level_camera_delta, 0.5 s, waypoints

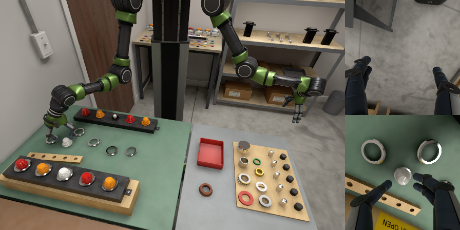R -518 707 646, 0 100 0, 86 0 52, 44, tips 0 -31 146, 12 30 147, -12 30 147. L 726 702 877, 0 100 0, -1 0 100, 126, tips 0 75 145, 12 -74 147, -12 -74 147. Camera 761, 2 65 76, 100 -3 0

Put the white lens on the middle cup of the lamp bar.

R500521500500500500469t500511500i500490500m500491500 L500500501500500500500
